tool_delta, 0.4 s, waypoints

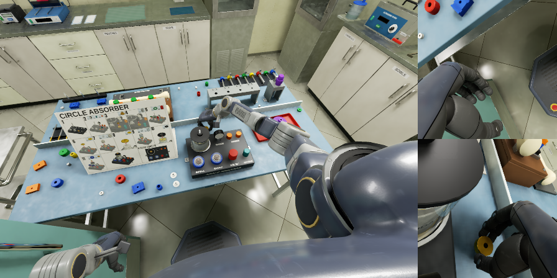R -15 714 546, 0 100 0, -93 0 37, 22, tips 15 28 124, 24 65 125, 7 65 125, -10 40 60, -21 40 54. L -278 645 -31, 15 88 -44, 28 -47 -84, 40, tips 15 -19 124, 21 -74 125, 4 -74 126, -12 -75 122, -27 -77 109. Base. Head -18 56. Camera 738, 0 83 55, 100 0 0

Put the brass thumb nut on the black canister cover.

R512498418500500489485t501518495i499492498m500491497r500501498l500501498 L500500500500500500501t500501500i500501500m500500500r500500500l500500500 B500500500
